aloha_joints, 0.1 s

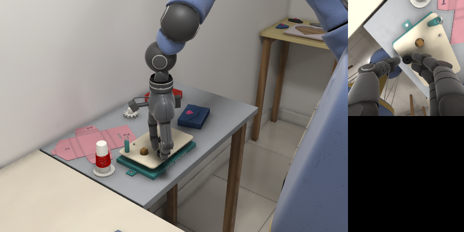R joints 142 1 -120 124 -38 29 -106, 496 138 73, 0 -1 -100, 75 -66 0, 28, tips 0 -26 176, 15 24 178, -15 25 178. Torso joints 443. Camera -22 822 653, 50 -71 -49, -82 -58 1
[2.474, 0.011, -2.100, 2.168, -0.667, 0.500, -1.854, 0.18, 0.000, -0.026, 0.176, 0.015, 0.024, 0.178, -0.015, 0.025, 0.178, 0.443]

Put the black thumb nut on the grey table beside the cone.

[2.450, 0.021, -2.073, 2.166, -0.715, 0.489, -1.426, 0.19, 0.000, -0.027, 0.176, 0.015, 0.025, 0.178, -0.015, 0.025, 0.178, 0.443]
